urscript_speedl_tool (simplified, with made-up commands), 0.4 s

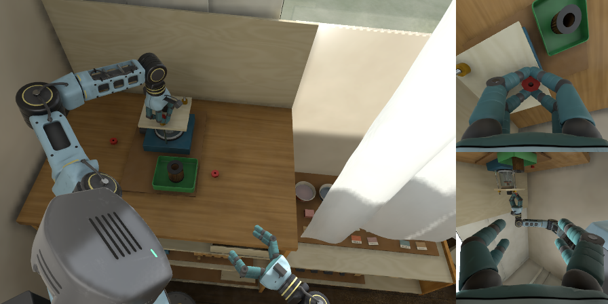R 93 832 274, -71 0 70, -70 0 -71, 80, tips 19 -48 131, 19 48 131, -19 48 131, -19 -48 131. L -184 849 717, 1 100 0, -47 1 -88, 0, tips 19 2 130, 19 -7 131, -19 -7 129, -19 4 129. Base. Camera 1052, 4 82 57, 100 -5 0

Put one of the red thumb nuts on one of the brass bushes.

right: speedl(in_tool([0.000, 0.000, 0.000, 0.00, 0.00, 0.00]), a=5)
right: rq_move(72)
right: set_thumb([0.000, 0.000, 0.000])
right: set_index([0.000, 0.000, 0.000])
right: set_middle([0.000, 0.000, 0.000])
right: set_ring([0.000, 0.000, 0.000])
left: speedl(in_tool([-0.002, -0.001, 0.000, 0.01, 0.01, 2.24]), a=5)
left: rq_move(255)
left: set_thumb([0.000, 0.000, 0.000])
left: set_index([0.000, 0.000, 0.000])
left: set_middle([0.000, 0.000, 0.000])
left: set_ring([0.000, 0.000, 0.000])
set_base([0.000, 0.000, 0.000])
